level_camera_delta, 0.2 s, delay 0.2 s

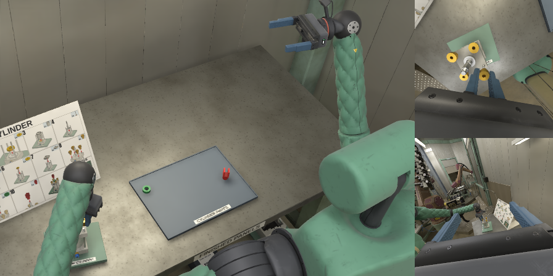R 326 974 1334, -95 7 -31, -30 6 95, 110. L -204 1466 995, 1 100 0, 95 -1 -30, 21. Base. Camera 1656, 8 73 68, 99 -12 0

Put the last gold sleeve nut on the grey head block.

R500500500500500500500 L500516499500510501479 B500500500
